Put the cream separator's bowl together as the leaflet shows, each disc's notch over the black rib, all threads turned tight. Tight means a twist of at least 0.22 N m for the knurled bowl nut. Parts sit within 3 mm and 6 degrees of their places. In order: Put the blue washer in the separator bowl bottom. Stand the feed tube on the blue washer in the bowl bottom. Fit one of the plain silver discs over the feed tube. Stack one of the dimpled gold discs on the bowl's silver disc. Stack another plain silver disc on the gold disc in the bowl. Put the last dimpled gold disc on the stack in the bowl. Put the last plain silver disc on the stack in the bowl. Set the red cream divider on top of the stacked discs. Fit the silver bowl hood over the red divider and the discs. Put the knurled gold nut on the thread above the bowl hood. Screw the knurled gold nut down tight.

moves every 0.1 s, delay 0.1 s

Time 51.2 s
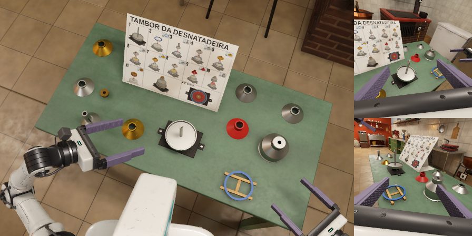C569 R589765290440522577580506560128e577778191 L464727327582542539554465424128e368761289

hold
B500500494
B500500479
B500500462
R501500499 L501500500 B500500454
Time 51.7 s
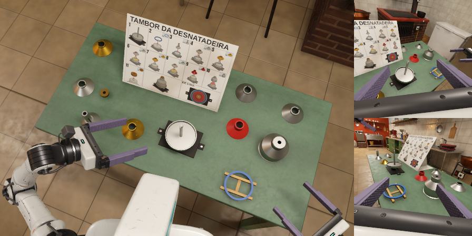C569 R592765283445522580583506555128e575778185 L470727327584542534550465421128e372761295

L501500500 B500500459
B500500475
hold
R499500501 L499500500
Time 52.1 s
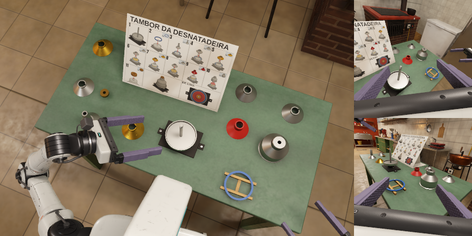C569 R597765273452522585588506548128e571778177 L479727328587542527543465417128e379761304

L499500500
hold
hold
R496499507501501500500 L493504504501501501460
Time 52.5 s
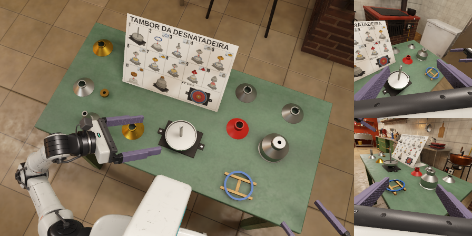C569 R596765274452522585587506548128e571778178 L478727328587542527543465417128e378761304

R492497516501502500500 L483510509502502503460
R484495530502504501500 L468519517503503505460
R479494541503505501500 L457526523505505506500e486516471
R475493548504506501500 L449531527506506507460e489515472
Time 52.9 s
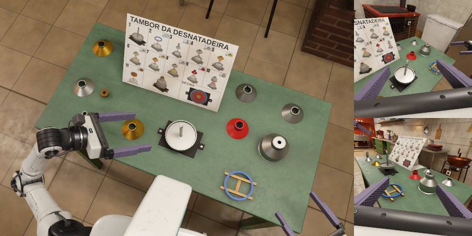C569 R590763286456519588590506544128e570781181 L466734334585546525541471413105e373766295

R474492551504507501500 L447532528506506508460e491510477
R474492552502507501500 L446533529506507509461e492505483
R474494553499507499500 L445533529506507509500e493500489
R474497554494506496500e539493524 L445533529506507509500e493497493
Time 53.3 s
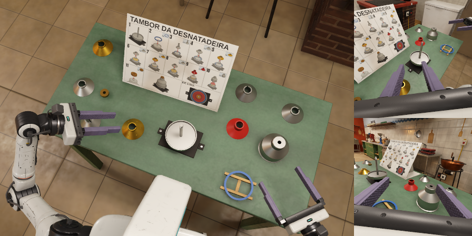C569 R579760308464517592593505535128e573784187 L442748347582553520534484407048e370769286

R474498554490505494460e556484536 L446533528506507509500e489490495
R476499552488504494460e561476549 L449531527505506508500e482480494
R477500548487504494460e559468559 L452529526505506507500e483477496
R479501537487501494500e552459557 L458527523505505507500
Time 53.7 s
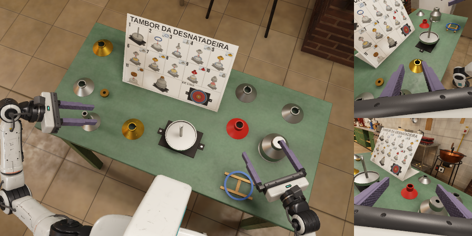C569 R568760331472535589596502529127e598774207 L420762358578560516525494403048e364762284

R481501524487496494460e540457550 L466526519504504506500
R484502501487489494460 L476523513503503504500
R488503471488481494470 L487517507
R489505447491475494500e503488476 L496510502
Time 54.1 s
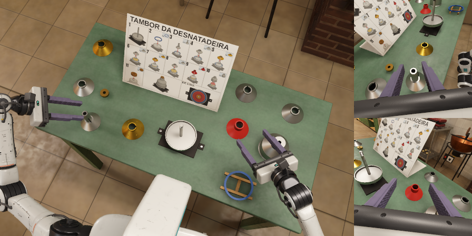C569 R560760331463554576590500543088e611758218 L409771364576563515520500402048e363760286

R490510435493471495500e490510472 L500504500500500501500
R492521435494472496500e482523474
R494535443495476496500
R496544458496482496500
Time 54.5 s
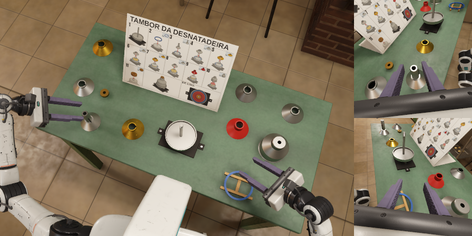C569 R557769305442562553567499574058e604766206 L409773364575564515520500402048e364761286

R498547477498490498500
R500541491498496499500
R500528497
R500515499
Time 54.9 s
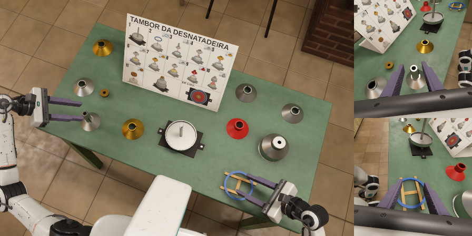C569 R556785299438564546560500580058e597772199 L409772364575564515520500402048e364761286

hold
R501502500
hold
R500500500
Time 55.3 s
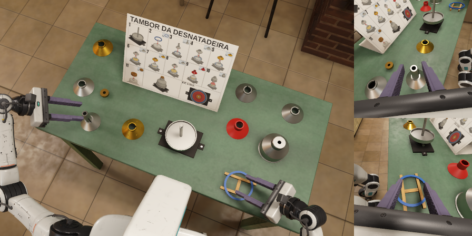C569 R556787299439564546560500580058e596773199 L409772364575564515520500402048e364761286

R499502501
R496506502
R494511504
R494515505
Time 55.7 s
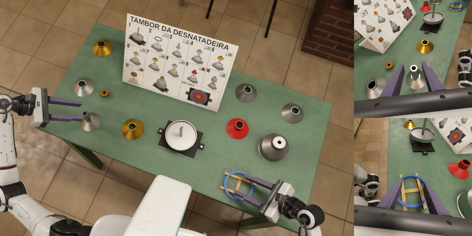C569 R555790300439564545560500580058e596773199 L409772364575564515520500402048e364761286

R495515504
R497511502
R499507501500500500516
hold
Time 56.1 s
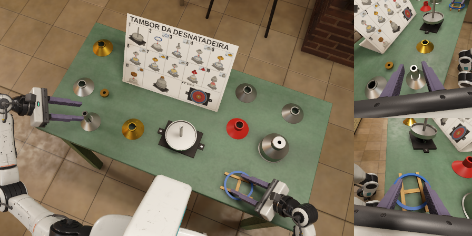C569 R553795301438564545560500580058e594775199 L409772364575564515520500402048e364761286

hold
hold
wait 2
R500498500
R500493500
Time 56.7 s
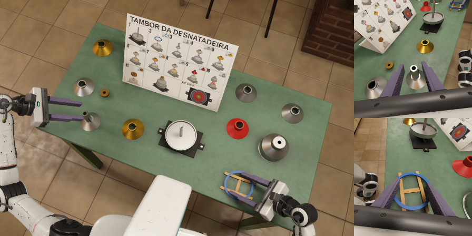C569 R553795301439564545560500580072e595775199 L409772364575564515520500402048e364761286

R497485502
R491475508500501500500
R482467516500503500500
R472463525500505500500
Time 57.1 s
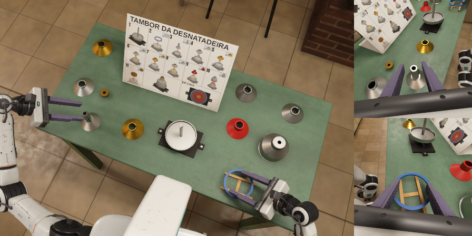C569 R551786304439565546561500579072e600772206 L409772364575564515520500402048e364761286

R467464529501506500500
R468468528501505501500e521478547
R470471526501505501500e515481548
R471472526501505501500e502493555
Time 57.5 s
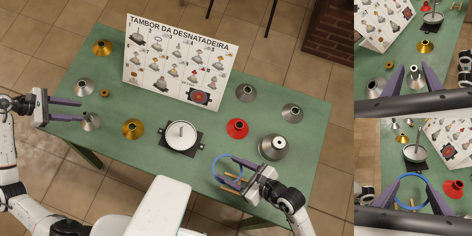C569 R537772315443565551567500575072e609763226 L409772364575564515520500402048e364761286

R468470528501505501500e490503565
R466469530500506501500e481502572
R463471532500506500500e474498573
R460475535501507500500
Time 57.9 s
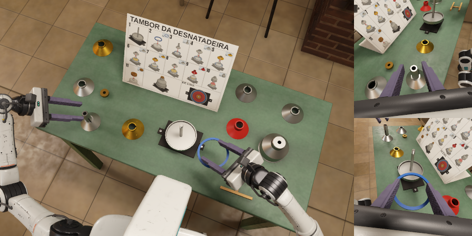C569 R524759328448565555573500568072e602763257 L409772364575564515520500402048e364761286

R459484536501507500500
R460493535500507501500
R466504530500506501500
R474513523501504500500
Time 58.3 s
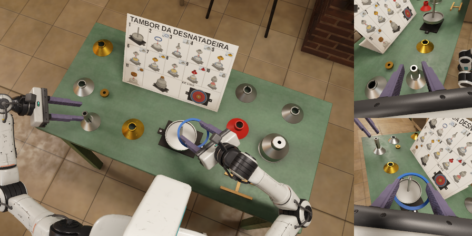C569 R506754343454565560579500561072e586760278 L409772364575564515520500402048e364761286

R485522514501502500500
R495530506501501501500
R500535501
R500535499
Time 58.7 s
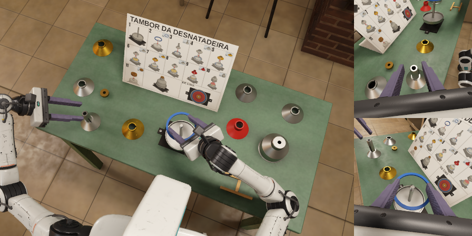C569 R501764348455564562581500558072e584767276 L409772364575564515520500402048e364761286

R500533500
R500531500
R500524500
R501515500
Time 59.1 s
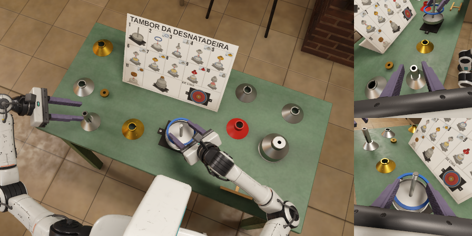C569 R500778348455564562581500558072e585773269 L409772364575564515520500402048e364761286

R501507500
hold
hold
R499503500499500500500 L502504501
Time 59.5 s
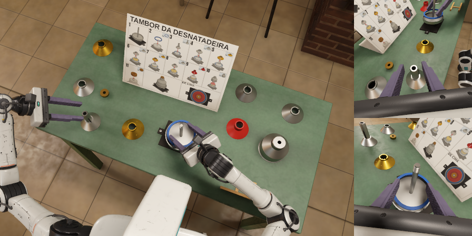C569 R501781348455564563581500558072e585773268 L409772364575564515520500402048e364761286

R499506500 L505509501
R499509499 L508515501
R500510499 L508517501
R500508500500500499500 L505513501
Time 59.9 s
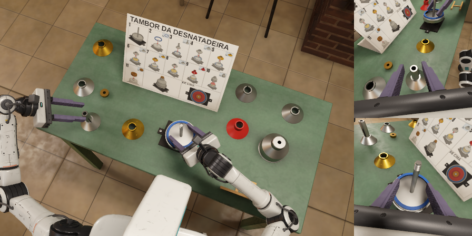C569 R500784348455565562581500558072e585775266 L412777365575564515520500402048e365763285

R500505500 L501508500
R500502500 L500504500
R500501500 L500501500
hold
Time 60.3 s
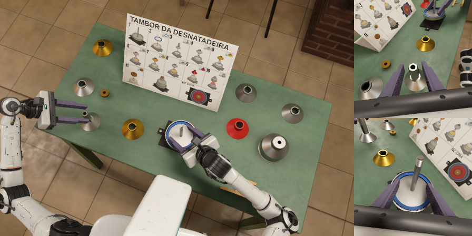C569 R500786348456565562581500558072e585775266 L412780365575564515520500402048e365764284

R500500500500500500490 L500500500500500501460
R500500500500500500490 L500500500500500501460
R500500500500500500490 L500499500500500500460
hold
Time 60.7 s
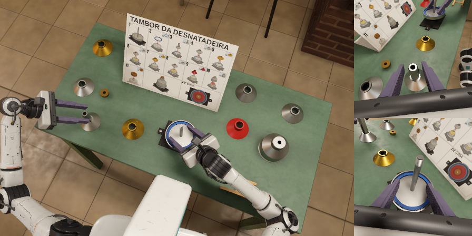C569 R500786348456565562581500558072e585775266 L412780365575565515520500402042e365764285

L500500500500500500469
R500500500500500500496 L500500500
hold
hold
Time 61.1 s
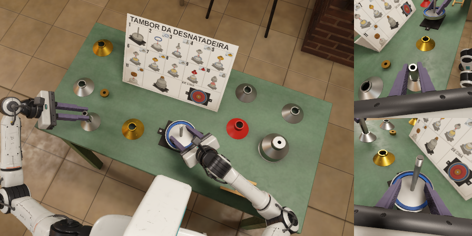C569 R500786348456565562581500558059e585775266 L412780365575565515520500402025e365764285

hold
hold
R500493500 L500496500
R501486499 L503491500500498500500
R505481493 L514482498500494500500
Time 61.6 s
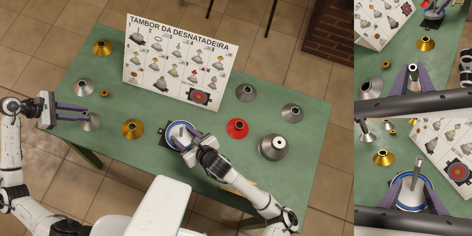C569 R500784348456565562581500558058e585774267 L412779365575565515520500402025e365763285

R510479486 L526475496500489500500
R519485480 L540471494500483500500e499508488
R528494480500501500497 L550470493500478499500e501509491
R538499490500501501500 L556469491500475499500e502503500
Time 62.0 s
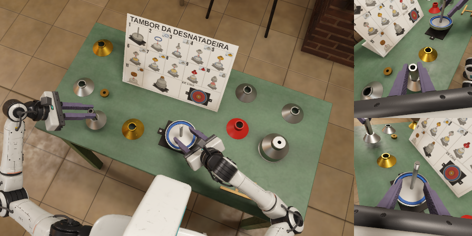C569 R507777341456565562581500558058e592771262 L426769363569565530540500408025e364765281

R545500503500501501500 L557469491500475499500e503494514
R549500512501501501500 L554470491500476499500e509488531
R551501516 L550473492500478499500e526493547
R552500517501502500500 L549474492500478499500e544494560
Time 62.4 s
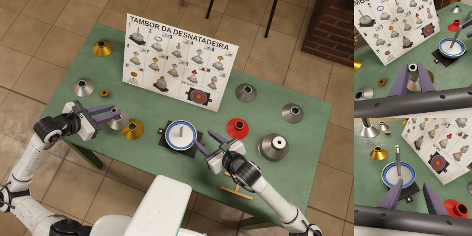C569 R526777343456564563582500557055e604765249 L449756359553565554570501429025e370762294

R552500517 L549473492500478499500e560486567
R548500515501502500500 L545474492500480499500e567479561
R542500513 L539477492500482499500e565473549
R537500511501501501500 L535480492500484499500e548455537
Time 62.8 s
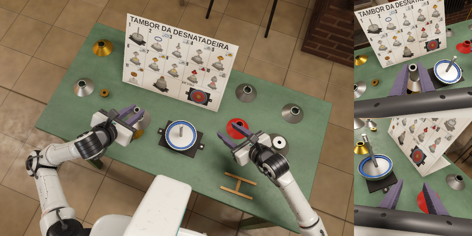C569 R548777350457563565584500555055e609759242 L469745355535565568589500454025e397754319

R536500511501501501500 L534482492500485499500e530433529
R538501512501502500500 L535485492500484499500e529418521
R540501513 L536489492499483499500e539417511
R545502515501502500500 L538491491499482499500e548425502
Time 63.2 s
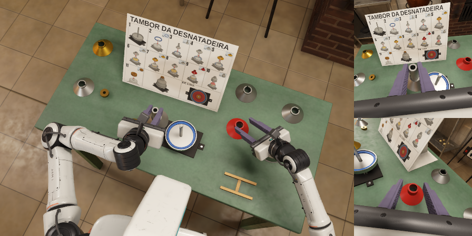C569 R564777355458562566584500554055e611757240 L485738352517564575597500478025e413721329

R551504516 L539495490499482499500e557437493
R556506517501502501500 L534498491500484500500e554455488
R559506519 L522500494500490499500e536476490
R558507519501502500500 L510500497500495499500e517491495
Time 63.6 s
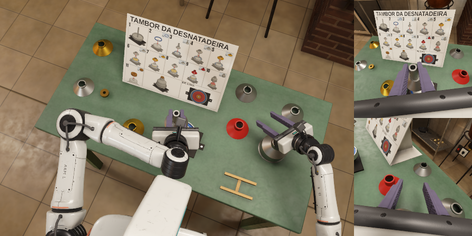C569 R587779362458560568585501552055e610757244 L500736348497564577600501503025e434701325

R558506519501503500500 L503500500e505496498
R555507517501503500500
R546507514
R532506510
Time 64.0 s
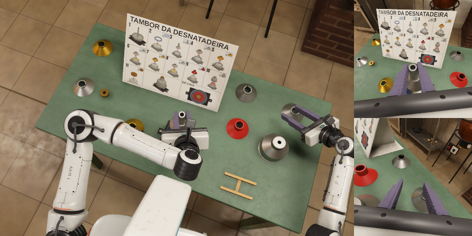C569 R611782369459559570587501550055e607754256 L501736348496564577600500506025e435700325

R517505506
R506503502500501499500
hold
R501500500
